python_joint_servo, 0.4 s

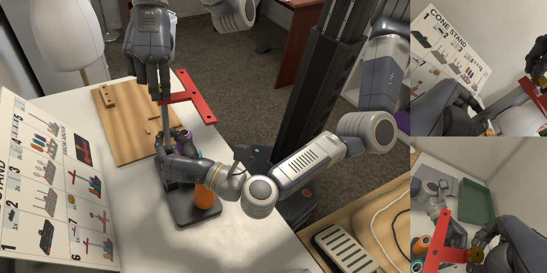R joints -27 85 22 40 -2 -94 -35, 642 65 355, 0 -1 -100, 60 80 0, 26, tips 16 25 125, 24 66 126, 7 67 126, -10 40 66, -21 39 59. L joints 27 55 -54 39 135 -64 -9, 644 68 230, -25 -97 0, -97 25 1, 1, tips 16 -36 124, 16 -58 125, 7 -45 63, -10 -43 56, -22 -42 51. Torso joints 608. Base. Camera 843 442 663, -44 -53 -72, -79 61 3
right.servo_j([-0.467, 1.492, 0.375, 0.706, -0.031, -1.633, -0.618])
right.gripper.move(0.026)
right.move_thumb(0.016, 0.025, 0.125)
right.move_index(0.024, 0.066, 0.126)
right.move_middle(0.007, 0.067, 0.126)
right.move_ring(-0.010, 0.040, 0.066)
right.move_little(-0.021, 0.039, 0.059)
left.servo_j([0.464, 0.958, -0.934, 0.681, 2.364, -1.113, -0.154])
left.gripper.move(0.001)
left.move_thumb(0.016, -0.036, 0.124)
left.move_index(0.016, -0.058, 0.125)
left.move_middle(0.007, -0.045, 0.063)
left.move_ring(-0.010, -0.043, 0.056)
left.move_little(-0.022, -0.042, 0.051)
torso.move(0.608)
base.move(0.000, 0.000, 0.000)

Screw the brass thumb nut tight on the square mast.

right.servo_j([-0.418, 1.552, 0.397, 0.569, 0.054, -1.641, -0.794])
right.gripper.move(0.009)
right.move_thumb(0.016, 0.035, 0.123)
right.move_index(0.023, 0.061, 0.125)
right.move_middle(0.007, 0.063, 0.125)
right.move_ring(-0.010, 0.040, 0.065)
left.servo_j([0.463, 0.956, -0.935, 0.674, 2.361, -1.115, -0.160])
left.gripper.move(0.000)
left.move_thumb(0.014, -0.065, 0.111)
left.move_index(0.022, -0.028, 0.109)
left.move_ring(-0.010, -0.042, 0.056)
left.move_little(-0.021, -0.042, 0.051)
